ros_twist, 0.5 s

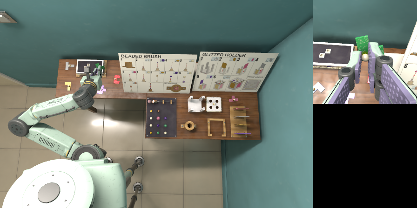R 666 -45 274, 74 -8 -67, -4 -100 7, 9. Base. Camera 291 -312 1296, 18 -2 -98, -6 -100 1

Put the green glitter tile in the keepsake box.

twist: {linear: {x: 0.067, y: 0.093, z: -0.197}, angular: {x: 0.19, y: 0.62, z: -0.17}}
gripper: {position: 0.000}
cmd_vel: {linear: {x: 0.000, y: 0.001}, angular: {z: 0.001}}
